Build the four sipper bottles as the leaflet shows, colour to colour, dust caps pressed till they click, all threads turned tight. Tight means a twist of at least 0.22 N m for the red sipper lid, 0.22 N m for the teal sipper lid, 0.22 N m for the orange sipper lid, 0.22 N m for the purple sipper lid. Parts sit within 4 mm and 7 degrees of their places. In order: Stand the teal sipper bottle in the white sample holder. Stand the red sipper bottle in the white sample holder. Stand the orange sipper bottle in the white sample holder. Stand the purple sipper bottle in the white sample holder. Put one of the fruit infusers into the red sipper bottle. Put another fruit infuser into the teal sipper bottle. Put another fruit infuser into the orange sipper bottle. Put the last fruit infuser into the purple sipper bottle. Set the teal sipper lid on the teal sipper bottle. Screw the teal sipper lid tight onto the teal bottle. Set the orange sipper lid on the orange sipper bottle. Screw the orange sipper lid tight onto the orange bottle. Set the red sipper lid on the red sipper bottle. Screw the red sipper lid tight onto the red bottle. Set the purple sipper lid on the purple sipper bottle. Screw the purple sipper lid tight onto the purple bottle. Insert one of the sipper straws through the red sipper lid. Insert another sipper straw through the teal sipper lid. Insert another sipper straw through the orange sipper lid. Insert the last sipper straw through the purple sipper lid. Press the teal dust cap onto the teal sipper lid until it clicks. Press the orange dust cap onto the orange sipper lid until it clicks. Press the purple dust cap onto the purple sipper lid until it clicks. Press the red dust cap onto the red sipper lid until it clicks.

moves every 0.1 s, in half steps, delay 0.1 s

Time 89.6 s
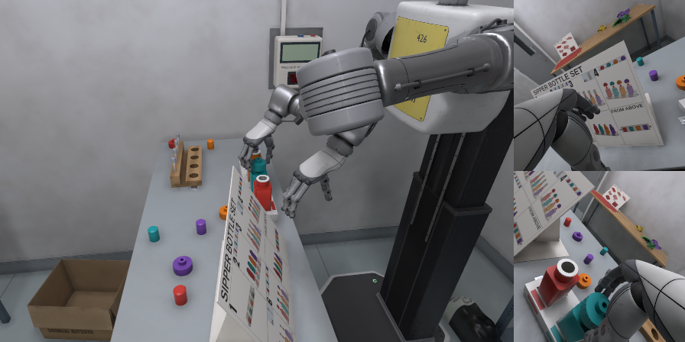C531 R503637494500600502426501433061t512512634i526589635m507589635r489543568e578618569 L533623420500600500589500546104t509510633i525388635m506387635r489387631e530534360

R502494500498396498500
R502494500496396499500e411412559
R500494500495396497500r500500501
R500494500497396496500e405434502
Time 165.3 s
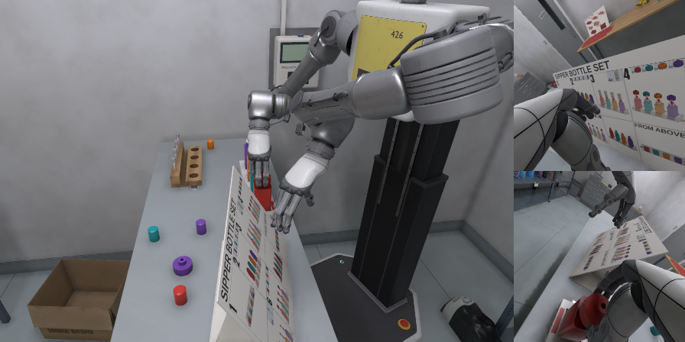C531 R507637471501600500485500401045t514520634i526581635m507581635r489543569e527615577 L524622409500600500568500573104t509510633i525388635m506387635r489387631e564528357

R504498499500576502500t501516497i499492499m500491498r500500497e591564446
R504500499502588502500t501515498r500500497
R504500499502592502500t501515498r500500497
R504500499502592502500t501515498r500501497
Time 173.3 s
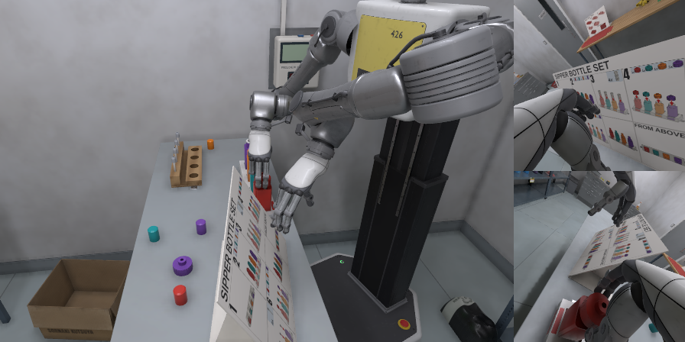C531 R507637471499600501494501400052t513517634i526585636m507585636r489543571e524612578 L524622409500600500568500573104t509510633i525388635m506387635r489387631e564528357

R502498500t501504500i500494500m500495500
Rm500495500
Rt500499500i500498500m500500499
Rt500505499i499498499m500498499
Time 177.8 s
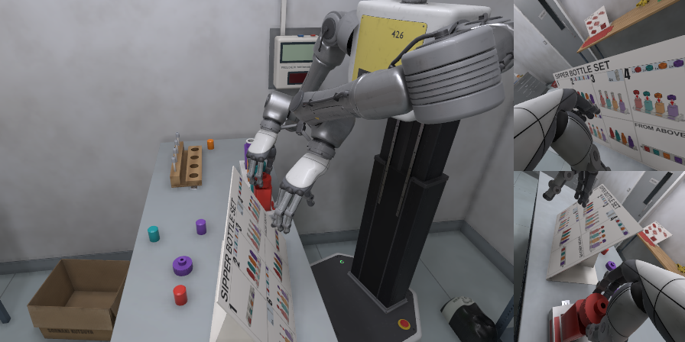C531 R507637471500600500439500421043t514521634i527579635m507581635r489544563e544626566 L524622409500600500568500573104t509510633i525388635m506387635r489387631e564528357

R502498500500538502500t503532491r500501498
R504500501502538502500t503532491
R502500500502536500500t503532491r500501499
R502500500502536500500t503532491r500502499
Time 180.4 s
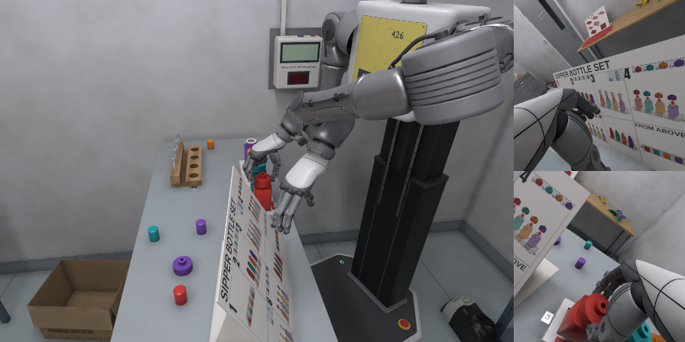C531 R507638471500600500400500496043t514521634i527579635m507581635r489547560e564633539 L524622409500600500568500573104t509510633i525388635m506387635r489387631e564528357

Rt501513498i498493499m500493499
R502498502500502500500t500499500i499500500m501500500
R502498502500500500500i500501500m500501500
hold
R502500502500488500500t500500499i500501500m500501500
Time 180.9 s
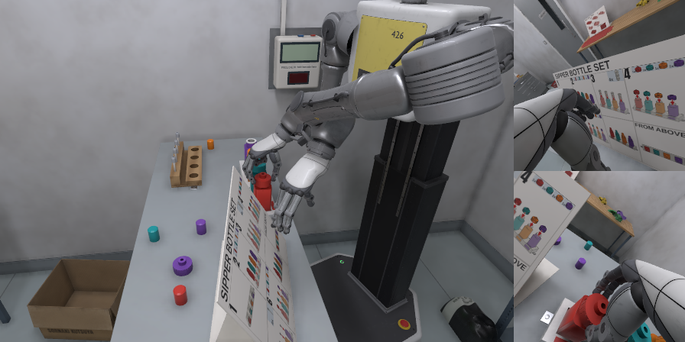C531 R507637471500600500400500496047t513519634i528581636m507583636r489547560e564633539 L524622409500600500568500573104t509510633i525388635m506387635r489387631e564528357

R502500502500470500500t500499500i500502500m500501500
R502500502500444500500t499495500i499506500m500505500r500499502e457492565
R502500502500418500500t499492500i498509499m500509499r500498505
R499498504500404500500t499495500i498506500r500497507
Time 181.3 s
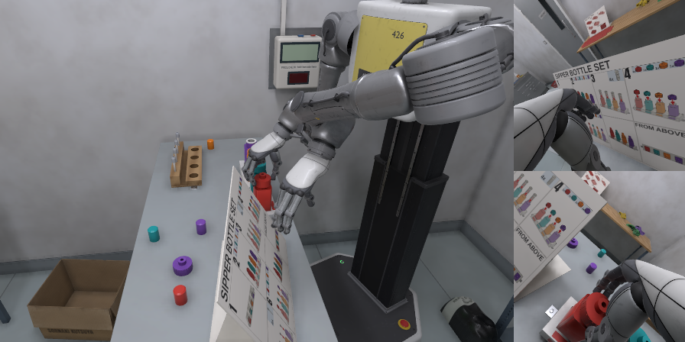C531 R507638471500600501410500456056t513515634i527587635m507587636r489546562e556632553 L524622408500600500568500573104t509510633i525388635m506387635r489387631e564528357

R499496504498400500500m500503500r500498507
R502496502496400497500m500499500r500499506
R502496502498402498500t500502500m499500500r500500504
R502496502498418498500t501506500i500496500m500497500
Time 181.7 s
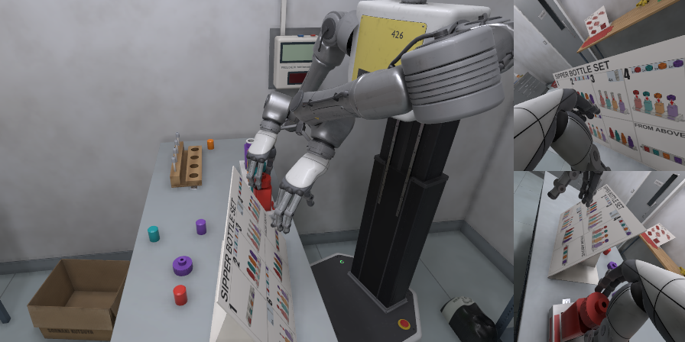C531 R507638471499600502464501407062t512512634i526590636m507590635r489543570e535620573 L524622409500600500568500573104t509510633i525388635m506387635r489387631e564528357

R500496502496438497500i500495500m500495500
R500496500496462497500i500495500
R502496500t501504500i500495500m500495500
Ri500495500m500495500
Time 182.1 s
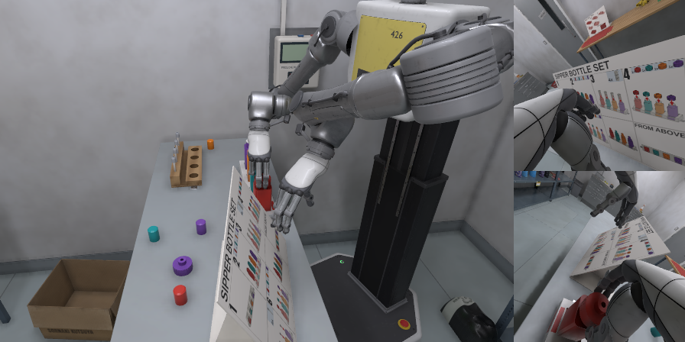C531 R507638471500600500494500400050t513518634i526584636m507585635r489544571e524612578 L524622409500600500568500573104t509510633i525388635m506387635r489387631e564528357

Rt501503500i500494500m500495500
Rt500499500i500499500m500495500
Rt500502500i500498500m500499500
R502500500500510500500t501515498i499493499m500494499r500500498
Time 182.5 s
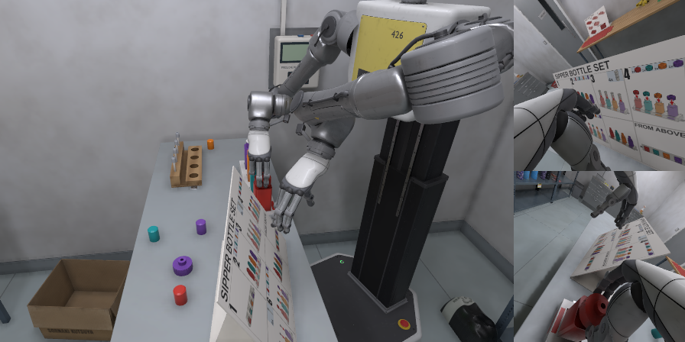C531 R507638471500600500494500400047t513518634i526581636m507581635r489544571e524612578 L524622409500600500568500573104t509510633i525388635m506387635r489387631e564528357

R502500500500524500500t502528494i498487497m499490497r500500497
R502498500500534500500t503532491i498484496m499486495r500500497
R504498501500536500500t502530491r500500497
R504498501500538502500t503532491i497483496m499484495r500500497
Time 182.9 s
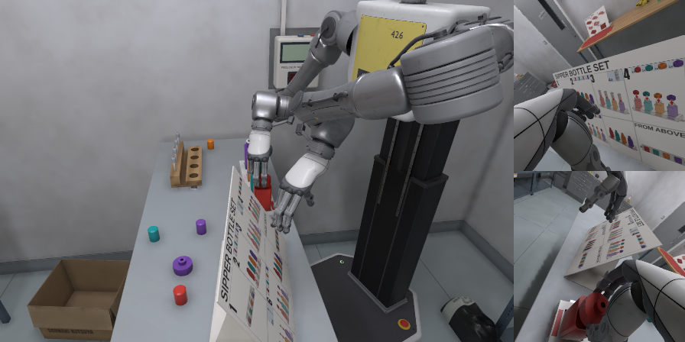C531 R507638471501600500473500404043t514521634i527580635m507581635r489544568e531617576 L524622409500600500568500573104t509510633i525388635m506387635r489387631e564528357

R500498500500488500500t503532491r500500497
Rt503531492m499482495r500500497
R498498502500490500500t503531491m500483495r500501497
Rt503531491r500501497
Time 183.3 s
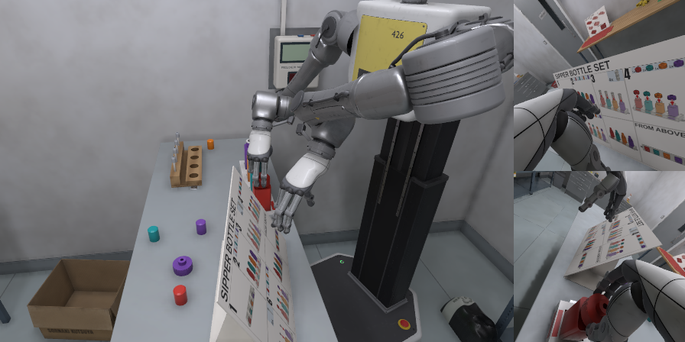C531 R506638471501600500479500402043t514521634i526579635m506581635r489544564e528616576 L524622409500600500568500573104t509510633i525388635m506387635r489387631e564528357

Rt502531491r500501497
R502500500500508500500t502531491r500501498
R502500500500522500500t502531491
R502500502500524500500t502531491r500502499
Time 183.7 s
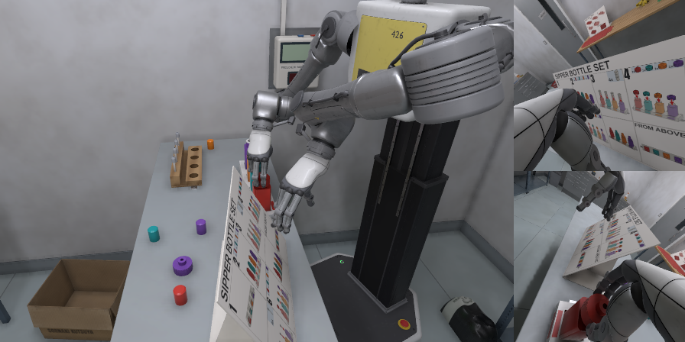C531 R507638471501600500471500404043t514521634i526579635m506581635r489545561e531618575 L524622409500600500568500573104t509510633i525388635m506387635r489387631e564528357

R502500502500514502500t502531491
Rt502531491
Rt502531491
Rt502531491
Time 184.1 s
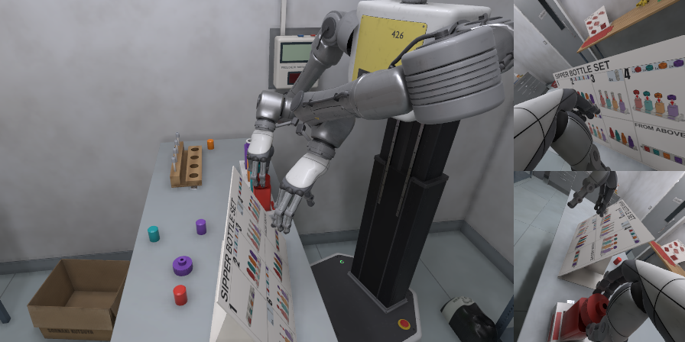C531 R507638471500600500466500406043t514521634i527579635m507581635r489547560e533619575 L524622409500600500568500573104t509510633i525388635m506387635r489387631e564528357

Rt501516497i499492499m500491498
R502498500t500499500i500499500m500499500
Ri500501500m500501500
hold
Rt500501500i499501500m500501500
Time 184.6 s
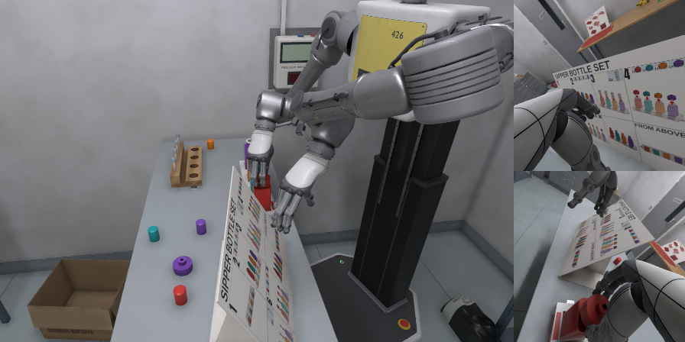C531 R507638471500600500466500406046t513519634i527580635m507583635r489547560e533619574 L524622409500600500568500573104t509510633i525388635m506387635r489387631e564528357

Rt500499500i499501500m500501500
Rt499496500i500505500m500505500r500500501
Rt499493500i499509500m500508500r500498505
Rt499495500m500506500
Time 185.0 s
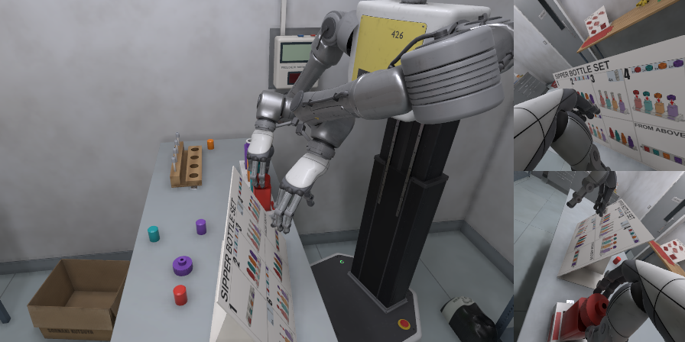C531 R507638471500600500465500406055t513515634i527585635m507588635r489546562e533619574 L524622409500600500568500573104t509510633i525388635m506387635r489387631e564528357

Ri499503500m500501500r500499506
R500488500t500499500i500501500m499500500r500499506
R496466499500498500500t500497500i500503500m500502500r500499505
R476454496500496500500i500503500m500502500r500498504
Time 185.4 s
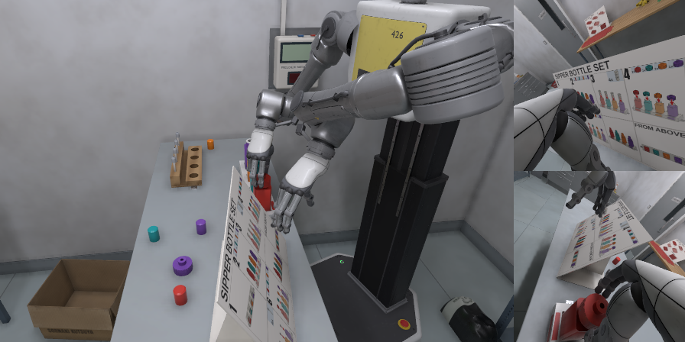C531 R506634471500600500466500406062t512512634i526589635m507590635r489544569e531618574 L524622409500600500568500573104t509510633i525388635m506387635r489387631e564528357

R438468484500494500500r500499502
R407490477500492500500
R395512474500490500500e442472475
R393526472500490500500
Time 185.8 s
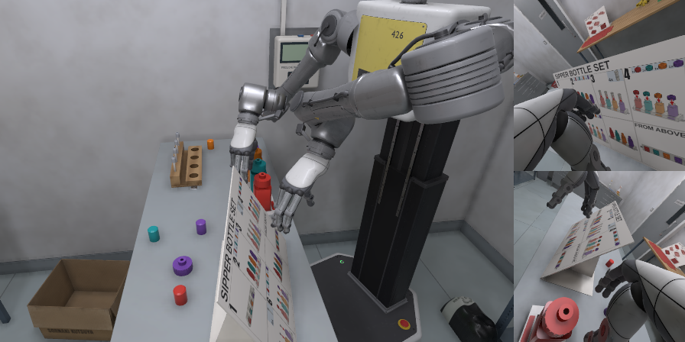C531 R488632467501600501471501404065t512510634i526592635m507592635r489543571e518612569 L524622409500600500568500573104t509510633i525388635m506387635r489387631e564528357

R399530463498490502500
R407532452498488502500
R418536436500488502500
R429536422500488502500
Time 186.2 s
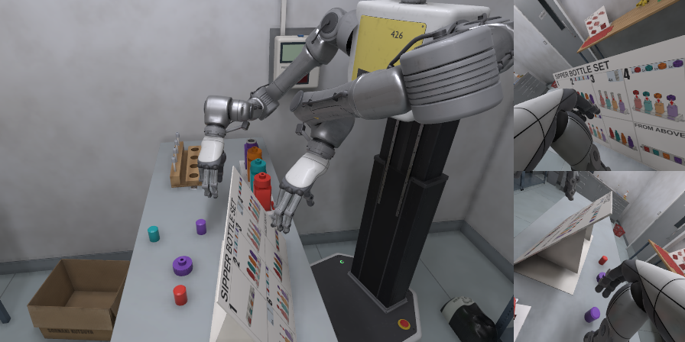C531 R467640456501600501480501402065t512510634i526592635m507592635r489543571e506607558 L524622409500600500568500573104t509510633i525388635m506387635r489387631e564528357

R441536410497488504500
R455536402497488504500
R466534396497490504500
R475532394499490504500
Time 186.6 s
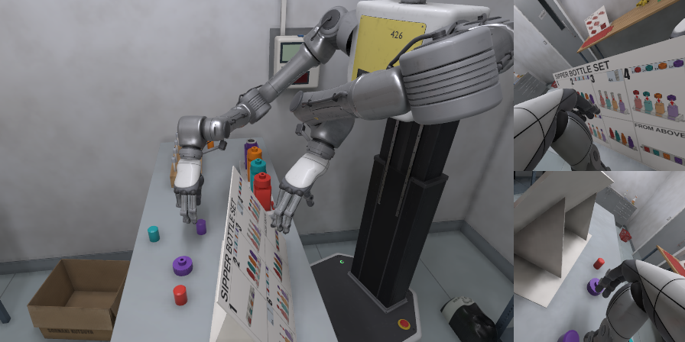C531 R456648435501600500489500401065t512510634i526592635m507592635r489543571e499603536 L524622409500600500568500573104t509510633i525388635m506387635r489387631e563528357

R483532393499492504500
R488528402497494504500
R494520424498494502500
R497512451
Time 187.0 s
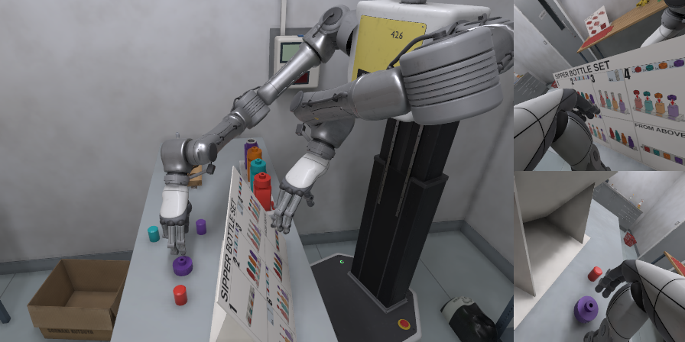C531 R452654414501600500495500400065t512510634i526592635m507592635r489543571e498596513 L524622408500600500568500573104t509510633i525388635m506387635r489387631e563528357

R500506478
R503500496499500504500
hold
hold
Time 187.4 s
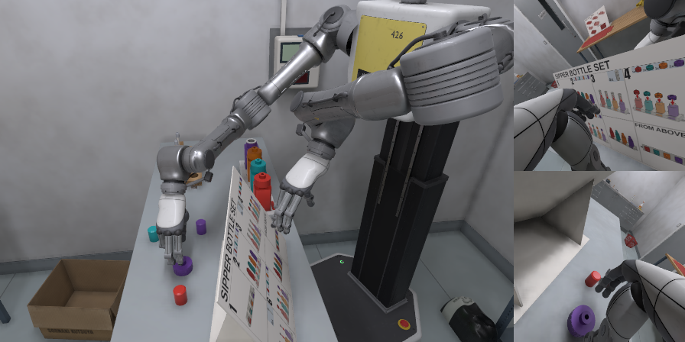C531 R452655411500600500495500400065t512510634i526592635m507592635r489543571e499595510 L524622409500600500568500573104t509510633i525388635m506387635r489387631e564528357

hold
R502526500
R502554500
R502560502
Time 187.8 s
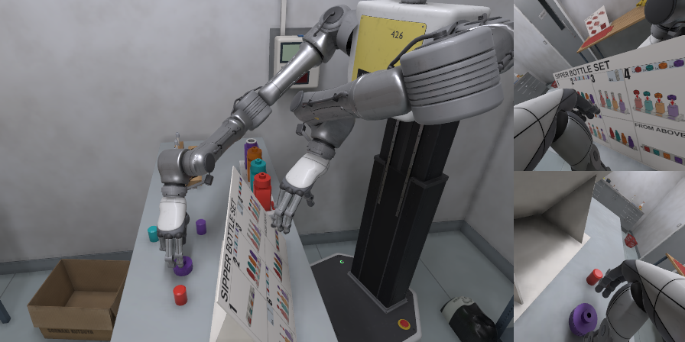C531 R451661411500600500495500400065t512510634i526592635m507592635r489543571e500596507 L524622409500600500568500573104t509510633i525388635m506387635r489387631e564528357

R504552503t500502500i500498500m500498500
R504532503t501505500i500495500m500495500
R504510503
Rt501505500i500495500m500495500
